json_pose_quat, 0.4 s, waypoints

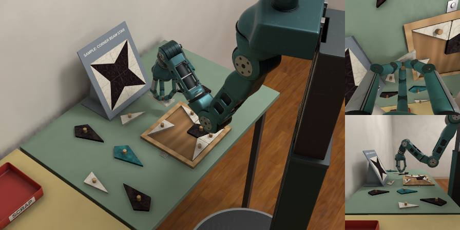R 425 -202 82, 4 13 -99, -45 89 10, 8, tips 0 -11 152, 11 7 152, -11 7 152. Base. Camera -24 1076 1290, 22 -68 -69, -95 -30 0
{"arm": {"position": [0.425, -0.202, 0.082], "rotation": [0.035, -0.231, 0.971, 0.058], "gripper": 0.008, "thumb": [0.000, -0.011, 0.152], "index": [0.011, 0.007, 0.152], "middle": [-0.011, 0.007, 0.152]}, "base": [0.000, 0.000, 0.000]}

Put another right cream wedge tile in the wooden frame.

{"arm": {"position": [0.378, -0.068, 0.076], "rotation": [0.031, -0.260, 0.963, 0.056], "gripper": 0.000, "thumb": [0.000, -0.005, 0.149], "index": [0.000, 0.003, 0.146], "middle": [0.000, 0.004, 0.147]}}
